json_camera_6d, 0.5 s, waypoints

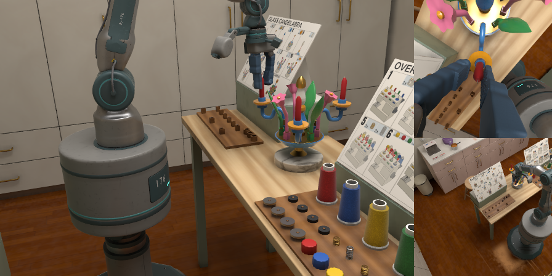R 166 -169 1359, 10 95 29, -82 24 -51, 24. Base. Camera 1330, -5 -93 -36
{"arm": {"position": [0.166, -0.169, 1.359], "rotation": [0.560, 0.189, -0.807, -0.823, 0.242, -0.514], "gripper": 0.024}, "base": [0.000, 0.000, 0.000]}

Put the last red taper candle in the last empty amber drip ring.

{"arm": {"position": [0.163, -0.179, 1.353], "rotation": [0.560, 0.190, -0.807, -0.823, 0.243, -0.514], "gripper": 0.027}, "base": [0.000, 0.000, 0.000]}
